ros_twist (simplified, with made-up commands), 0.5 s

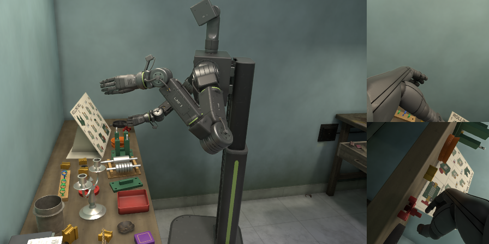R 526 -271 48, 86 -41 -30, 43 90 0, 15, tips 13 20 104, 13 59 105, 6 37 62, -8 34 56, -18 33 50. L 420 360 443, 63 -71 -31, -75 -67 1, 81, tips 13 10 103, 18 -89 104, 3 -89 105, -11 -90 102, -24 -88 86. Base. Camera 106 1462 689, 4 -94 -33, -100 -6 5

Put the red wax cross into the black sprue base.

right_twist: {linear: {x: 0.000, y: 0.001, z: -0.040}, angular: {x: -0.16, y: -0.36, z: 0.06}}
right_gripper: {position: 0.015}
right_thumb: {thumb_x: 0.000, thumb_y: 0.000, thumb_z: 0.000}
right_index: {index_x: 0.000, index_y: 0.000, index_z: 0.000}
right_middle: {middle_x: 0.000, middle_y: 0.000, middle_z: 0.000}
right_ring: {ring_x: 0.000, ring_y: 0.000, ring_z: 0.000}
right_little: {little_x: 0.000, little_y: 0.000, little_z: 0.000}
left_twist: {linear: {x: 0.000, y: 0.000, z: 0.000}, angular: {x: 0.00, y: 0.00, z: 0.00}}
left_gripper: {position: 0.081}
left_thumb: {thumb_x: 0.000, thumb_y: 0.000, thumb_z: 0.000}
left_index: {index_x: 0.000, index_y: 0.000, index_z: 0.000}
left_middle: {middle_x: 0.000, middle_y: 0.000, middle_z: 0.000}
left_ring: {ring_x: 0.000, ring_y: 0.000, ring_z: 0.000}
left_little: {little_x: 0.000, little_y: 0.000, little_z: 0.000}
cmd_vel: {linear: {x: 0.000, y: 0.000}, angular: {z: 0.000}}
